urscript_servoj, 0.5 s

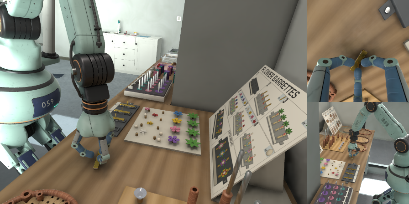R joints 27 39 107 9 26 -54, 400 -220 17, 0 0 -100, 94 33 0, 18, tips 0 -17 133, 15 9 133, -14 9 133. Torso joints 250. Base. Camera 626 -591 383, -19 89 -41, 97 25 8
servoj([0.4658, 0.6732, 1.8750, 0.1631, 0.4528, -0.9439])
rq_move(223)
set_thumb([0.000, -0.017, 0.133])
set_index([0.015, 0.009, 0.133])
set_middle([-0.014, 0.009, 0.133])
set_torso([0.250])
set_base([0.000, 0.000, 0.0000])

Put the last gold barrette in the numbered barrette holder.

servoj([0.4658, 0.6730, 1.8757, 0.1638, 0.4505, -0.9444])
rq_move(246)
set_thumb([0.000, -0.009, 0.133])
set_index([0.009, 0.005, 0.133])
set_middle([-0.008, 0.004, 0.133])
